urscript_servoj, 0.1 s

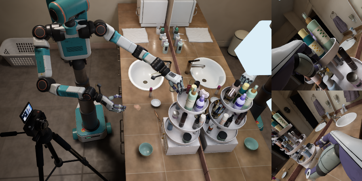R joints 44 8 -65 87 -144 25 -91, 498 260 406, -16 94 -31, 99 16 -5, 78, tips 15 1 122, 21 94 122, 4 94 123, -12 95 120, -28 94 102. L joints 20 52 9 93 13 -59 36, 566 617 511, 43 33 -84, -66 -52 -54, 3, tips 15 -42 121, 23 -61 123, 7 -59 123, -8 -29 64, -17 -31 56. Torso joints 653. Camera 1401 97 1602, -63 18 -76, 22 97 4
servoj([0.7754, 0.1435, -1.1431, 1.5130, -2.5115, 0.4381, -1.5946]) # right
rq_move(42) # right
set_thumb([0.015, 0.001, 0.122]) # right
set_index([0.021, 0.094, 0.122]) # right
set_middle([0.004, 0.094, 0.123]) # right
set_ring([-0.012, 0.095, 0.120]) # right
set_little([-0.028, 0.094, 0.102]) # right
servoj([0.3439, 0.9130, 0.1541, 1.6262, 0.2247, -1.0305, 0.6197]) # left
rq_move(247) # left
set_thumb([0.015, -0.042, 0.121]) # left
set_index([0.023, -0.061, 0.123]) # left
set_middle([0.007, -0.059, 0.123]) # left
set_ring([-0.008, -0.029, 0.064]) # left
set_little([-0.017, -0.031, 0.056]) # left
set_torso([0.653])

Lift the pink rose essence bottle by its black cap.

servoj([0.7759, 0.1444, -1.1432, 1.5125, -2.5104, 0.4375, -1.5949]) # right
set_middle([0.004, 0.095, 0.123]) # right
set_little([-0.028, 0.095, 0.102]) # right
servoj([0.4599, 0.8214, 0.0668, 1.6134, -0.0062, -1.1731, 0.7321]) # left
rq_move(255) # left
set_thumb([0.016, -0.052, 0.117]) # left
set_index([0.023, -0.057, 0.122]) # left
set_middle([0.006, -0.053, 0.120]) # left
set_ring([-0.009, -0.029, 0.063]) # left
set_little([-0.016, -0.031, 0.057]) # left
